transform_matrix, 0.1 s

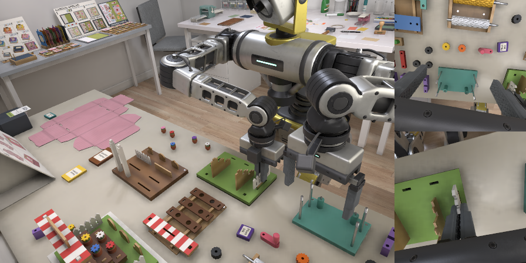R 284 129 48, 0 0 -100, -12 99 0, 4. L 380 344 197, 0 0 -100, 0 -100 0, 110. Base. Camera 770 544 617, -48 -69 -54, -77 63 -12
right matrix: -0.992 -0.123 0.001 0.284 -0.123 0.992 0.001 0.129 -0.001 0.001 -1.000 0.048; gripper: 0.004
left matrix: 1.000 0.000 0.000 0.380 0.000 -1.000 0.000 0.344 0.000 0.000 -1.000 0.197; gripper: 0.110
base: 0.000 0.000 0.000

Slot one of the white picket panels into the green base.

right matrix: -0.992 -0.123 0.001 0.285 -0.123 0.992 0.001 0.129 -0.001 0.001 -1.000 0.047; gripper: 0.000
left matrix: 1.000 0.000 -0.001 0.380 0.000 -1.000 0.000 0.344 -0.001 0.000 -1.000 0.198
